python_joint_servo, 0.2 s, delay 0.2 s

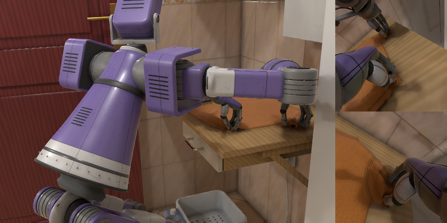R joints 127 77 -98 118 47 -84 94, 511 -392 796, 2 -2 -100, 68 -73 3, 39, tips 14 20 124, 21 73 125, 4 74 126, -12 74 122. L joints 105 -7 -83 112 37 -94 68, 358 -218 795, 0 0 -100, -76 65 0, 0, tips 17 -43 123, 26 -56 125, 4 -56 125, -12 -51 122. Torso joints 261. Base. Camera -684 -755 1268, 74 58 -33, 61 -79 -5
right.servo_j([2.211, 1.345, -1.713, 2.068, 0.828, -1.464, 1.633])
right.gripper.move(0.039)
right.move_thumb(0.014, 0.020, 0.124)
right.move_index(0.021, 0.073, 0.125)
right.move_middle(0.004, 0.074, 0.126)
right.move_ring(-0.012, 0.074, 0.122)
left.servo_j([1.830, -0.123, -1.456, 1.947, 0.649, -1.639, 1.192])
left.gripper.move(0.000)
left.move_thumb(0.017, -0.043, 0.123)
left.move_index(0.026, -0.056, 0.125)
left.move_middle(0.004, -0.056, 0.125)
left.move_ring(-0.012, -0.051, 0.122)
torso.move(0.261)
base.move(0.000, 0.000, 0.000)

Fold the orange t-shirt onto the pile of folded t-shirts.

right.servo_j([2.206, 1.344, -1.718, 2.068, 0.820, -1.461, 1.638])
right.gripper.move(0.011)
right.move_thumb(0.017, 0.041, 0.119)
right.move_index(0.021, 0.062, 0.123)
right.move_middle(0.004, 0.066, 0.124)
right.move_ring(-0.012, 0.067, 0.122)
left.servo_j([1.829, -0.122, -1.458, 1.945, 0.648, -1.636, 1.192])
left.move_thumb(0.020, -0.071, 0.108)
left.move_index(0.020, -0.038, 0.117)
left.move_middle(0.005, -0.047, 0.121)
